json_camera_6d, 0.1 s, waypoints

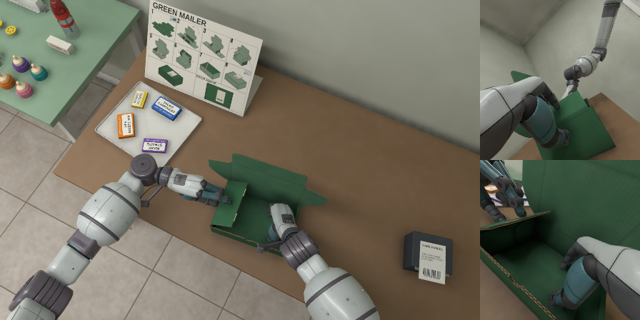R 98 213 1255, -21 38 90, 7 -91 40, 37, tips 22 19 154, 21 97 155, 9 54 93. L -65 131 1209, 76 45 48, -60 16 79, 34, tips 21 -22 153, 21 -98 155, 9 -55 93. Base. Camera 1260, 0 -40 -92
{"right": {"position": [0.098, 0.213, 1.255], "rotation": [-0.974, -0.154, -0.168, 0.075, -0.913, 0.402], "gripper": 0.037, "thumb": [0.022, 0.019, 0.154], "index": [0.021, 0.097, 0.155], "middle": [0.009, 0.054, 0.093]}, "left": {"position": [-0.065, 0.131, 1.209], "rotation": [-0.274, 0.881, -0.387, -0.596, 0.160, 0.787], "gripper": 0.034, "thumb": [0.021, -0.022, 0.153], "index": [0.021, -0.098, 0.155], "middle": [0.009, -0.055, 0.093]}, "base": [0.000, 0.000, 0.000]}

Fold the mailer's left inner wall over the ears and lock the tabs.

{"right": {"position": [0.098, 0.220, 1.269], "rotation": [-0.973, -0.158, -0.168, 0.078, -0.912, 0.403], "gripper": 0.037, "thumb": [0.023, 0.020, 0.154], "index": [0.020, 0.099, 0.155], "middle": [0.009, 0.054, 0.093]}, "left": {"position": [-0.064, 0.131, 1.212], "rotation": [-0.273, 0.880, -0.389, -0.598, 0.161, 0.785], "gripper": 0.031, "thumb": [0.021, -0.022, 0.153], "index": [0.022, -0.092, 0.155], "middle": [0.009, -0.054, 0.093]}, "base": [0.000, 0.000, 0.001]}
